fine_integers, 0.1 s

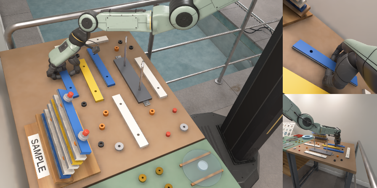R 811 -120 -3, 0 0 -100, 97 25 0, 16, tips 23 31 129, 23 80 130, 8 52 80, -14 49 72. Base. Camera 733 692 812, -20 -63 -75, -98 20 9
81094,-12050,-255,19277,24777,51,1604,2251,3113,12851,2322,8032,12986,787,5222,8022,-1352,4859,7214,0,0,0

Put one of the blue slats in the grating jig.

80697,-12058,529,19288,24791,1,119,2238,3483,12702,2411,7437,12829,786,5220,7748,-1350,4933,7002,1,0,1
